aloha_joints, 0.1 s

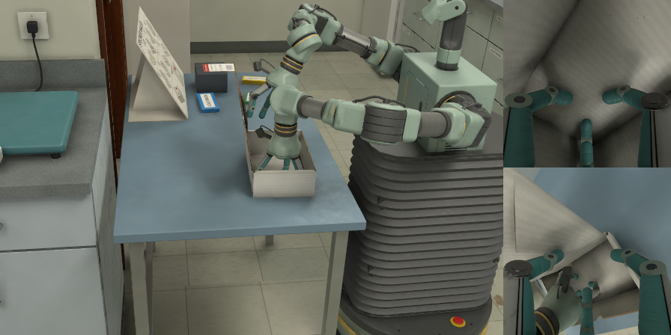R joints 114 9 -92 88 -121 97 32, 562 53 140, 46 12 -88, -83 -31 -47, 80, tips 0 -48 146, 42 24 147, -42 24 147. L joints 109 33 -108 94 -104 97 -85, 526 171 2, 1 -1 -100, -40 -92 0, 47, tips 0 32 133, 27 -16 133, -27 -17 132. Torso joints 150. Base. Camera 852 1620 867, -14 -86 -49, -99 15 3
[1.908, 0.569, -1.894, 1.635, -1.813, 1.693, -1.492, 0.33, 0.000, 0.032, 0.133, 0.027, -0.016, 0.133, -0.027, -0.017, 0.132, 1.993, 0.157, -1.602, 1.542, -2.118, 1.689, 0.556, 0.56, 0.000, -0.048, 0.146, 0.042, 0.024, 0.147, -0.042, 0.024, 0.147, 0.150, 0.000, 0.000, 0.000]

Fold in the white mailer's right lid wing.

[1.934, 0.573, -1.899, 1.629, -1.801, 1.719, -1.515, 0.39, 0.000, 0.036, 0.138, 0.032, -0.019, 0.139, -0.032, -0.018, 0.139, 2.006, 0.167, -1.592, 1.623, -2.126, 1.707, 0.618, 0.45, 0.000, -0.038, 0.140, 0.033, 0.019, 0.140, -0.033, 0.019, 0.140, 0.150, 0.000, 0.000, 0.000]
